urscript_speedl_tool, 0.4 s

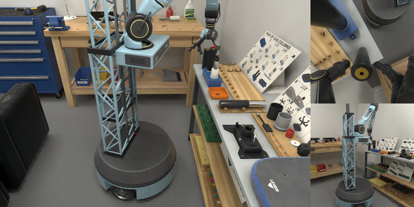R 373 570 1523, 2 100 -1, -83 2 55, 67, tips 0 -47 172, 30 124 157, 0 44 174, -30 125 157. Base. Camera 1450, 0 55 84, 100 -1 0

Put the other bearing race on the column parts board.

speedl(in_tool([0.009, -0.008, -0.123, 0.00, 0.00, 0.00]), a=5)
rq_move(182)
set_thumb([0.000, 0.033, -0.038])
set_index([0.000, 0.000, 0.000])
set_middle([0.000, -0.032, -0.038])
set_ring([0.000, 0.000, 0.000])
set_base([0.000, 0.000, 0.000])
